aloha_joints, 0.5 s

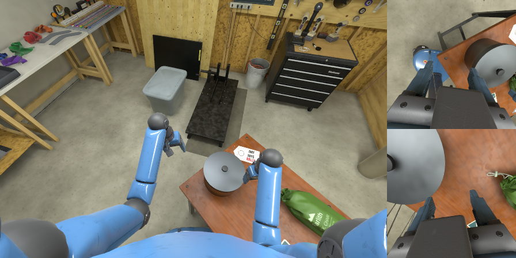R joints 13 -8 116 0 -108 -21, 372 -283 198, 0 0 -100, 13 -99 0, 70. L joints -11 13 103 13 -113 20, 493 86 266, 1 -21 -98, 6 -98 21, 70. Torso joints 831. Base. Head 0 54. Camera 104 0 975, 59 0 -81, 0 -100 0
[-0.199, 0.226, 1.802, 0.226, -1.965, 0.353, 0.74, 0.228, -0.140, 2.028, 0.002, -1.885, -0.359, 0.74, 0.831, 0.000, 0.000, 0.000, 0.000, 0.942]

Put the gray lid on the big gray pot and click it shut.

done
